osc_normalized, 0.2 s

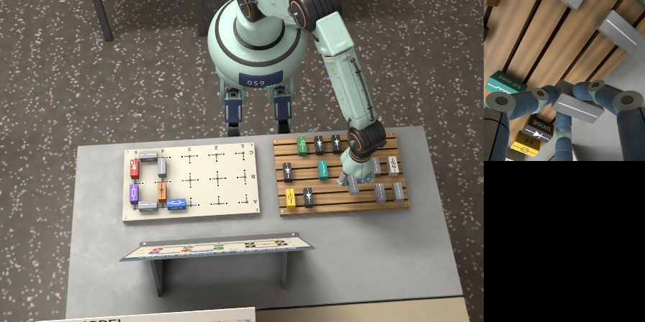R 474 231 887, 0 0 -100, 100 7 0, 21, tips 0 -16 145, 18 8 146, -17 9 146. Base. Camera 1230 -128 2478, -46 2 -89, 7 100 -1

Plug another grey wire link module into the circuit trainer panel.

[-0.085, -0.313, 0.038, 0.003, 0.001, 0.233, 0.91, 0.000, 0.000, 0.000, -0.006, 0.008, -0.005, 0.000, 0.000, 0.000, 0.000, 0.000, 0.000]
